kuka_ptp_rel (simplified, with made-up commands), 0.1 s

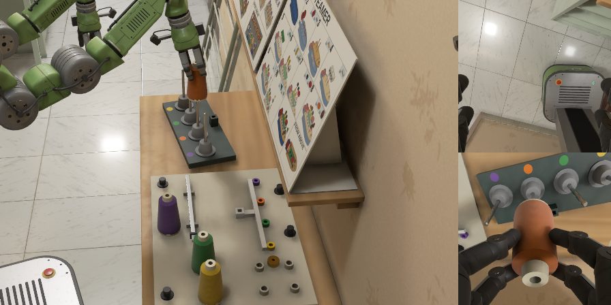R joints -13 22 68 35 51 -145 -7, 634 -98 241, 24 -5 -97, 27 96 1, 26, tips 19 -20 146, 18 22 146, -18 20 145, -18 -20 145. L joints 18 -33 95 55 70 -159 142, 427 310 127, 0 0 -100, 0 -100 0, 126, tips 18 74 147, 18 -74 147, -18 -74 147, -18 74 147. Torso joints 737. Base. Camera 123 -1537 1144, 31 73 -61, 92 -38 1

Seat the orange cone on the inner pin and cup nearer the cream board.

R: PTP_REL {A1 -0.01, A2 -0.58, A3 -0.78, A4 0.85, A5 -0.80, A6 1.06, A7 -0.75}
R: GRIP(10.9)
